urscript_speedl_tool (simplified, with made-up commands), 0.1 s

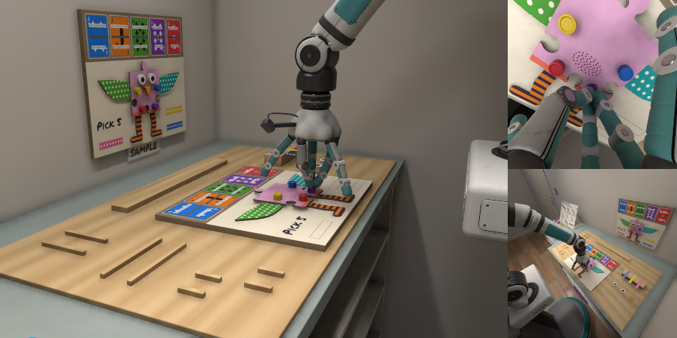R 122 279 928, 0 100 0, 64 0 77, 0, tips 0 -8 147, 100 -33 139, 6 3 150, -7 3 148, -98 -32 141. Base. Camera 336, 0 27 96, 100 0 0

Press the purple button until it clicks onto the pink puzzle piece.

speedl(in_tool([-0.008, 0.002, 0.025, 0.00, 0.02, 0.00]), a=5)
rq_move(255)
set_thumb([0.000, 0.011, -0.008])
set_index([0.000, 0.000, 0.000])
set_middle([-0.003, -0.010, -0.004])
set_ring([0.009, -0.011, -0.007])
set_little([-0.013, -0.007, -0.014])
set_base([0.000, 0.000, 0.00])
